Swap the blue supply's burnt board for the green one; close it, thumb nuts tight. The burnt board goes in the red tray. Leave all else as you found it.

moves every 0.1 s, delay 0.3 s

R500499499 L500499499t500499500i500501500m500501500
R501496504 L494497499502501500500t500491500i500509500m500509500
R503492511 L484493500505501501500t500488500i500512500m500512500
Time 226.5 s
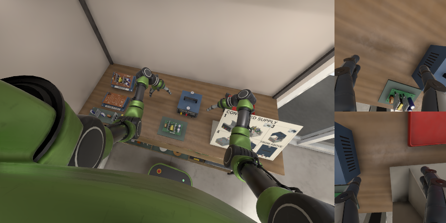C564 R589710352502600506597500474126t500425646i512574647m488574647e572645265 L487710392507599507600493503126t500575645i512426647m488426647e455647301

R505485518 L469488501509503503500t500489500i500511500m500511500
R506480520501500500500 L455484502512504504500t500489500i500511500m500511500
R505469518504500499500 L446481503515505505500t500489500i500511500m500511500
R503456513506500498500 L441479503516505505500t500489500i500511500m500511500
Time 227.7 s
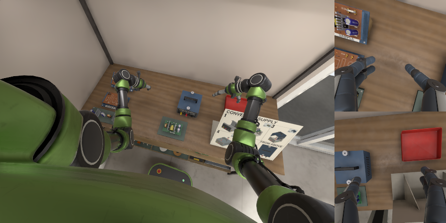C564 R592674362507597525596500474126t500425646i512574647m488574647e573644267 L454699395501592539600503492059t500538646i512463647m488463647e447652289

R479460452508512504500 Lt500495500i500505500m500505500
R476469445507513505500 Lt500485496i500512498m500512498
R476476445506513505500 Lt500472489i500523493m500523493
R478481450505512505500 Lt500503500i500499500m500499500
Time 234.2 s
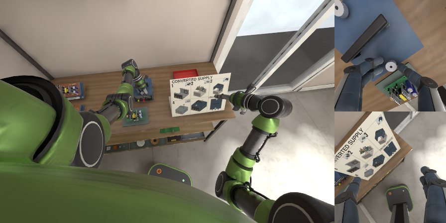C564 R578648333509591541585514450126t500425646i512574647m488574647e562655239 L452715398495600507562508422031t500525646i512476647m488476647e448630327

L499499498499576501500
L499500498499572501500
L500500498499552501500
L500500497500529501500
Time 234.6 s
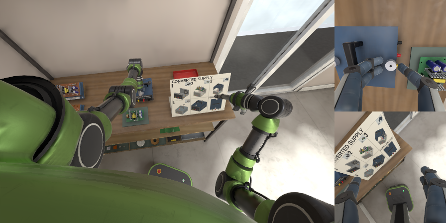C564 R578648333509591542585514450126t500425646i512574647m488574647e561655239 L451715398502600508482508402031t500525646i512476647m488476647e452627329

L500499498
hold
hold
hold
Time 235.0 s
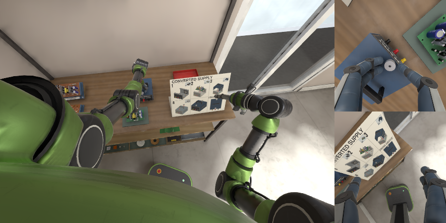C564 R578648333509591542585514450126t500425646i512574647m488574647e561655239 L451715398505600505433507426031t500525646i512476647m488476647e455631325

Lt500495500i500505500m500505500
L500499499500499501500
L500499498500498501500t500495500i500505500m500505500
Lt500500499i500505500m500505500
L500499499500498500500i500505500m500505500
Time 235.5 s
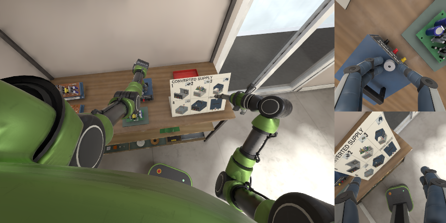C564 R578648333509591542585514450126t500425646i512574647m488574647e561655239 L451715398505600505432507427028t500523646i512478647m488478647e455631325

L500499499500498500500t500493498i500505499m500505499
L500499499500497500500t500491498i500504498m500504498
L500499498500497500500t500491498i500504498m500503498
L500498498500495500500t500492498i500506498m500505498
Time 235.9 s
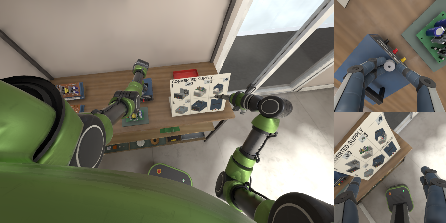C564 R578648333509591542585514450126t500425646i512574647m488574647e561655240 L451715398504600505433507426021t500522645i512483647m488484647e455631326

L500498498500490500500i500507498
L500498498501473500500t500492497m500506498
L501498498501454500500t500491497i500508497m500507498
L501498498501439499500t500490497i500509497m500508498
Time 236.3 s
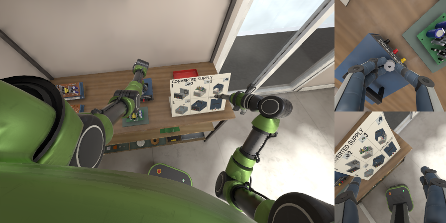C564 R578648333509591542585514450126t500425646i512574647m488574647e561655239 L451715397504600505436506424015t500517644i512484646m488485646e455630326

L502498499500433499500t500489496m500508497
L502498499500430499500t500488495i500509496
L502498499500430499500t500487495i500510497m500508497
L502498500500430499500t500486494i500510496
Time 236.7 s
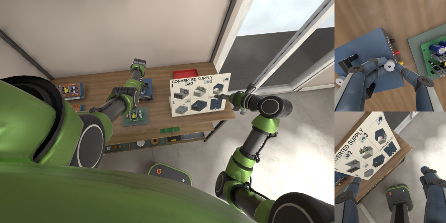C564 R578648333509591542585515450126t500425646i512574647m488574647e561655240 L451715397501600508482508402014t500517645i512485646m488486646e452627330

L502498500500430499500t500485494i500511496m500509497
L501498501500429499500
L501498501501429499500t500484493i500512495m500510496
L501498501501429499500
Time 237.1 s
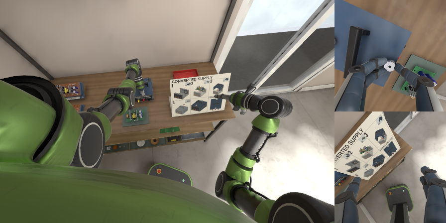C564 R578648333509591542585514450126t500425646i512574647m488574647e562655240 L452715397495600506557508418014t500517644i512485646m488486646e448631326

L500499502502430499500t500482492i500513495m500512495
L500498502502430499500
L499498502502429499500t500481491i500514494m500513494
L499498502502429500500
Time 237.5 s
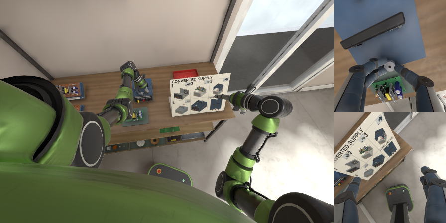C564 R578648333509591542585515450126t500425646i512574647m488574647e561655240 L452715398492600501596508474013t500516644i512485646m488486646e446637318

L498498501502429500500t500480490i500516493m500514494
L498498501502430500500
L498498501502434500500t500479490i500517493m500515494
L498498501503452500500
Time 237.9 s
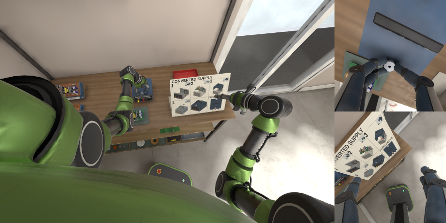C564 R578648333509591542585515450126t500425646i512574647m488574647e561655240 L452715398493600495586508550013t500516644i512485646m488487645e447645307

Lt500477489i500518492m500516493
Li500519491
L499498500501497501500t500476488i500520491m500518492
Li500521491
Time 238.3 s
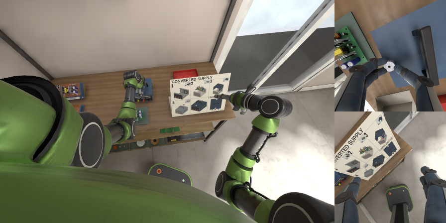C564 R578648333509591541585514450126t500425646i512574647m488574647e561655239 L452715398498600492530508595012t500515644i512485646m488487645e449648299

Lt500475487i500522490m500519491
hold
L499498500500503501500t500487494i500512495m500510496
L499498499500508500500t500501500i500501500m500500501
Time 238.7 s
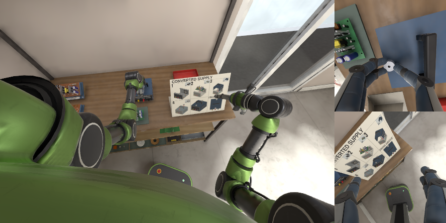C564 R578648333509591542585515450126t500425646i512574647m488574647e561655240 L452715398499600493521507598012t500515644i512485646m488487645e450649299

L499497499500521500500t500502500i500499500m500498500
L499496499500541500500t500503500i500498500m500497500
L500496499500558501500t500502500i500497500m500497500
L501497499500570500500m500498500
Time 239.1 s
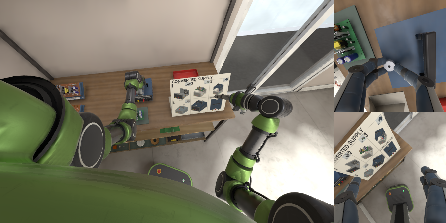C564 R578648333509591542585515450126t500425646i512574647m488574647e561655240 L452715398498600493526507596015t500517644i512484646m488486646e450648299

L501498499500575499500i500498500
L501498498500578498500
L502498498500579498500t500500499
L501498497500579498500
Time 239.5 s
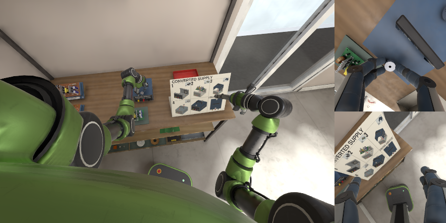C564 R578648333509591542585514450126t500425646i512574647m488574647e562655240 L452715398493600495578509562021t500520644i512481647m488483646e448647303

L501498497499578499500
L500498497499578499500
L500498497499578500500
L500498497499578500500t500499500
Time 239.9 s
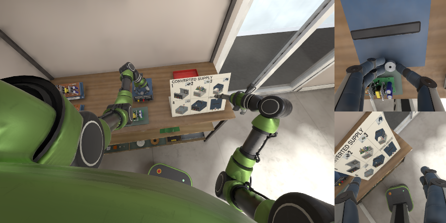C564 R578648333509591542585514450126t500425646i512574647m488574647e562655240 L452715398492600503594508468022t500520644i512480646m488482646e446637317

L500498497498578500500
L499497497498578500500t500498500
L499497498499579501500
L499498498499579501500
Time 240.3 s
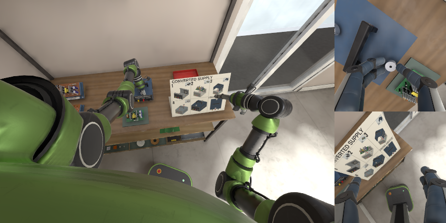C564 R578648333509591542585514450126t500425646i512574647m488574647e561655239 L452715398497600508535508407022t500521644i512480646m488482646e449629328

L499498499500579501500
L499498499500578501500
L499499499500578502500
L499499499500578502500
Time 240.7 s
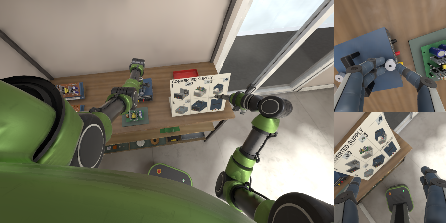C564 R578648333509591542585514450126t500425646i512574647m488574647e561655239 L451714398505600507450508414021t500520644i512480646m488482646e454629327

L499499500501579502500
L500499500501579501500
L500499500501579501500
L500498500501579501500
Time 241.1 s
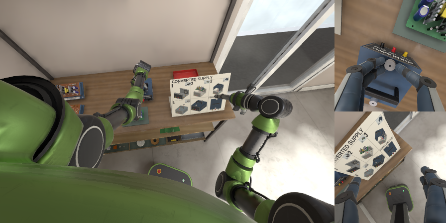C564 R578648333509591542585514450126t500425646i512574647m488574647e561655240 L451714398508600501402508485021t500519644i512480646m488482646e456639316

L500499500502578501500
L500500501502575500500t500501500
L501501501502568500500t500501500
L500501502503547500500
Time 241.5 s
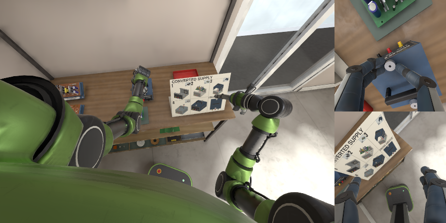C564 R578648333509591542585514450126t500425646i512574647m488574647e561655240 L451714398506600494419508559021t500519644i512480646m488482646e455644307

L500500501
Lt500500501i500499500m500498500
Lm500497500
hold
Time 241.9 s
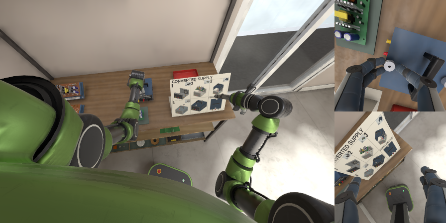C564 R578648333509591542585514450126t500425646i512574647m488574647e562655240 L452715399501600493478507597022t500520644i512480646m488482646e452648299

Lt500502501i500501500m500500501
Lt500497501i500505500m500504500
L500499499499499500500
Lt500495500i500505500m500505500
L500499499500498500500t500498499i500501499m500501499
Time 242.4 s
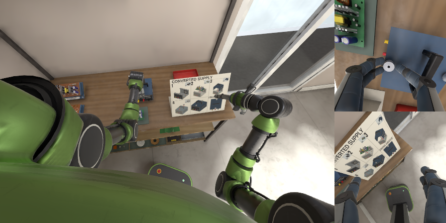C564 R578648333509591542585514450126t500425646i512574647m488574647e561655240 L451715399501600494480506598024t500521645i512480646m488480647e452649299

L500499499500497500500t500493497i500506498m500506498
L500499499500495500500t500486493i500512495m500512495
L500499499500481500500t500482491i500516494m500516494
L499498498500461500500
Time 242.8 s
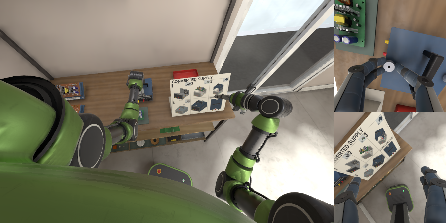C564 R578648333509591542585514450126t500425646i512574647m488574647e561655240 L451715399501600493478507597017t500517645i512483647m488483647e452648299

L499498498500442500500t500483492m500516494
L499498498500430500500
L500498498501424501500m500515494
L500498498501422501500
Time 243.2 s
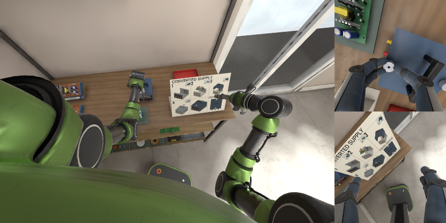C564 R578648333509591541585514450126t500425646i512574647m488574647e562655240 L451715398503600493461508592013t500515644i512485646m488484646e453648300

L500498498500421502500
L500498498500421501500
L500498498499421501500
L501498499499421501500
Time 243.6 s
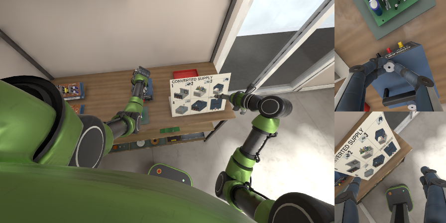C564 R578647333509591542585514450126t500425646i512574647m488574647e562655240 L451715398508600498403508524013t500516644i512486646m488485646e456642311

L501498499498421501500
L501498499498421500500
L501498499499421500500
L501498499499421499500
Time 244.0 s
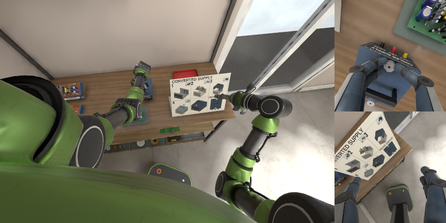C564 R578648333509590542585515450126t500425646i512574647m488574647e562655240 L451715398506600506421508440013t500516644i512486646m488486646e455632324

L501498499499421499500
L501498500500421499500
L501498500500421499500
L501498500500421499500
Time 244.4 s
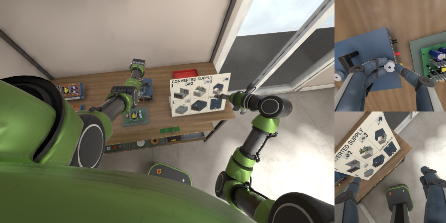C564 R578648333509590542585515450126t500425646i512574647m488574647e561655240 L452715398500600508486508401013t500517644i512486646m488486645e452627330

L501498500500421498500
L500498501501420498500
L500498501501420498500
L500498501501420499500
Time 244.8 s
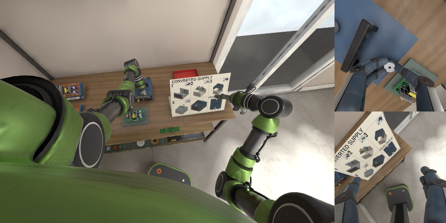C564 R578648333509591542585515450126t500425646i512574647m488574647e561655240 L452715398493600505575509434013t500516644i512487646m488486646e447633323

L500498501502421499500
L499498501502421499500
L499498500502422499500
L499499500502424500500
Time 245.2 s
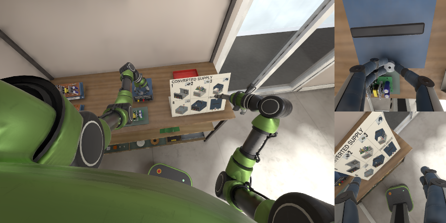C564 R578648333509591542585515450126t500425646i512574647m488574647e561655240 L452715398492600497598509518013t500516644i512487646m488486646e446643310

L499498500503433500500
L500498501503455500500
L500498500503476500500
hold
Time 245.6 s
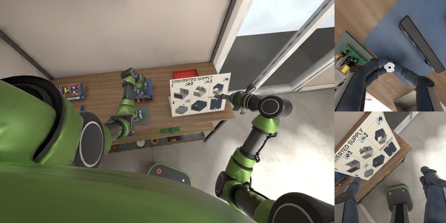C564 R578648333509591541585514450126t500425646i512574647m488574647e561655239 L452715398496600491549509587013t500516644i512487646m488486646e449648300

hold
hold
hold
L500498500500505500500t500484494i500512495m500513495
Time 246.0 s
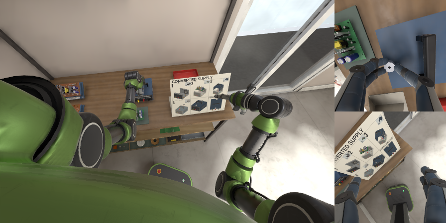C564 R578647333509591542585514450126t500425646i512574647m488574647e562655240 L452715398499600493522507597013t500516644i512486646m488485646e450648299

L500498500500513500500t500493498i500505498m500506498
L501497499500531500500t500501500i500501500m500499500
L501496498500549500500t500502500i500499500m500499500
L501496498500565500500t500503500i500498500m500497500
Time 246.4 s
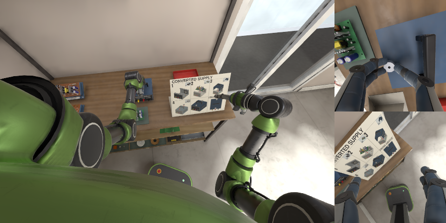C564 R578648333509591542585514450126t500425646i512574647m488574647e562655240 L452715398498600493524507597013t500516644i512486646m488485646e450649299

L501497498500573499500
L501498498500577499500i500498500
L502498498500578499500
L501498498500578499500t500500499
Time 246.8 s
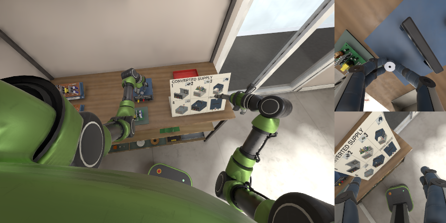C564 R578648333509591542585514450126t500425646i512574647m488574647e562655240 L452714398493600495578509562020t500520644i512484646m488482646e448646304

L501498498499578498500
L500498497499578499500
L500498497499578499500
L500498497499579499500
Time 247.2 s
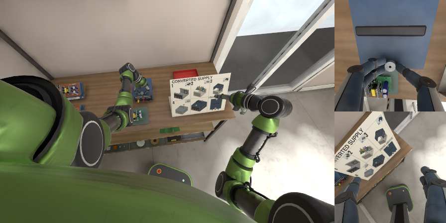C564 R578648333509591542585514450126t500425646i512574647m488574647e562655240 L452714398492600502597509479022t500521644i512482646m488481646e446639316

L500498497498579500500
L499498497498578500500
L499498497499578501500t500498500
L499498497499578501500
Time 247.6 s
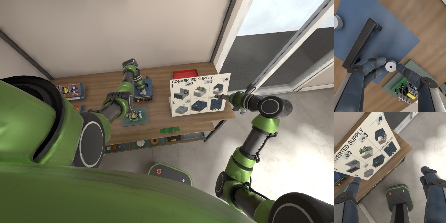C564 R578648333509591542585514450126t500425646i512574647m488574647e561655239 L452714398497600508545508411022t500521644i512482646m488481646e448629327

L499498498500579501500t500498500
L499498499500579501500
L499499499500579501500
L499498499500578501500
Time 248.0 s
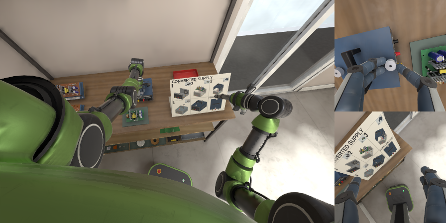C564 R578648333509591542585514450126t500425646i512574647m488574647e561655239 L451714398503600507470508405021t500520644i512482646m488481646e452627329

L499499500500578502500
L500499500501578502500
L500499500501579501500
L500499500501579501500
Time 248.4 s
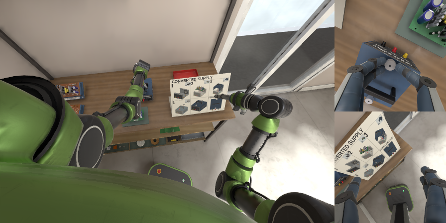C564 R578648333509591542585514450126t500425646i512574647m488574647e561655239 L451714398508600502407508463021t500520644i512482646m488481646e455635321

L500499500501579500500
L500500500502577500500
L500501500502574500500
L500501501503558500500
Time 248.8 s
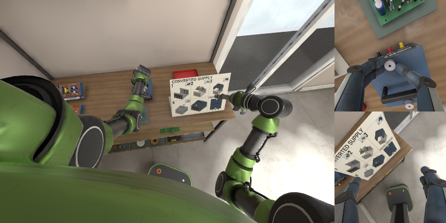C564 R578648333509591542585514450126t500425646i512574647m488574647e561655240 L451714398507600495413509549021t500519644i512482646m488481646e455644308

L500500501503535500500
hold
Li500498500m500498500
hold
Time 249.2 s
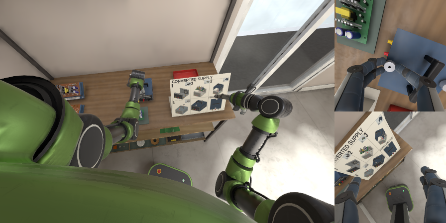C564 R578648333509591542585514450126t500425646i512574647m488574647e562655240 L452715399501600492476508597021t500519644i512482646m488481646e452648300

Li500498500m500499500
Lt500499501i500504500m500504500
hold
L500499499500499499500
L500499499500498499500t500497501i500499500m500499500
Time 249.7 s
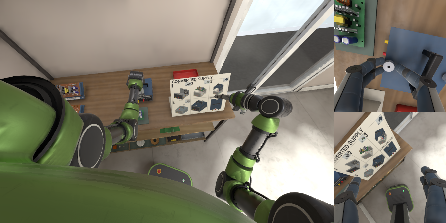C564 R578648333509591542585514450126t500425646i512574647m488574647e561655240 L451715399501600493480507598022t500519644i512480646m488480646e452648299

L500499500500497500500t500499501i500501500m500500501
L500499500500496500500t500496498i500505498m500505498
L500500499500490500500t500489495i500512496m500512496
L500500498500471500500t500485492i500515494m500515494
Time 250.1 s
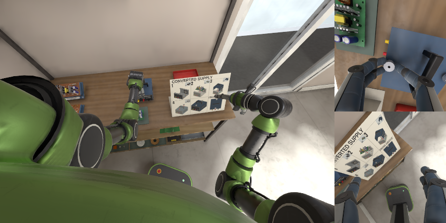C564 R578648333509591542585514450126t500425646i512574647m488574647e562655240 L451715399502600493478507597018t500517645i512482647m488481647e452648299

L499499498500451500500t500485493m500514495
L499499498500435500500t500485493i500514495m500514495
L499498498500427501500t500484493i500514495
L499498498500423501500
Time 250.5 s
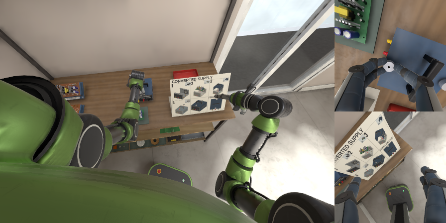C564 R578648333509591542585514450126t500425646i512574647m488574647e562655240 L451715398503600493461508592014t500516644i512485646m488484646e452648300

L500498498500421501500
L500498498499421501500
L500498498499421501500
L501498498499421501500
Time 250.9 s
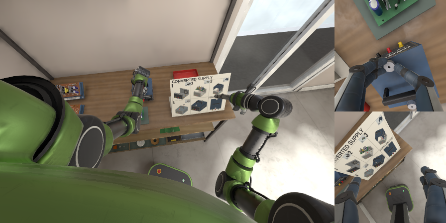C564 R578648333509591542585514450126t500425646i512574647m488574647e562655240 L451715398509600498403509524013t500516644i512486646m488485646e455643310

L501498498498421501500
L501498499498421501500
L501498499498421500500
L501498499499421500500
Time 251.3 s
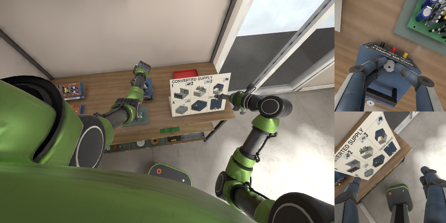C564 R578648333509590542585514450126t500425646i512574647m488574647e562655240 L451715398507600505414509449013t500516644i512486646m488486646e456636319

L502498499499421499500
L502499500499421499500
L502499500499421498500
L501499500500421498500
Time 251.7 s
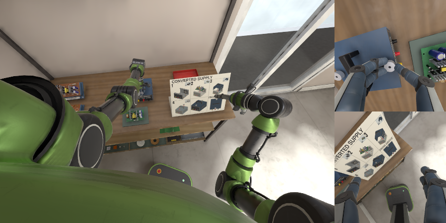C564 R578648333509591542585515450126t500425646i512574647m488574647e561655240 L451715398499600508497508400013t500517644i512487646m488486646e451627330

L501499501500421498500
L501499501500421499500
L501499501501421499500
L501499501501421499500
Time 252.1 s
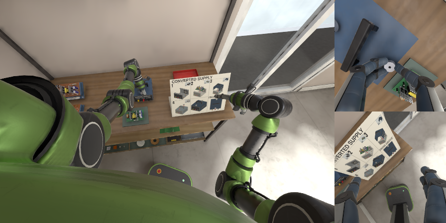C564 R578648333509591542585515450126t500425646i512574647m488574647e561655240 L452715398493600505575508435013t500517644i512487646m488486646e447632324

L500499502502421499500
L500499502502420499500
L499499501502421499500
L499499501502423499500
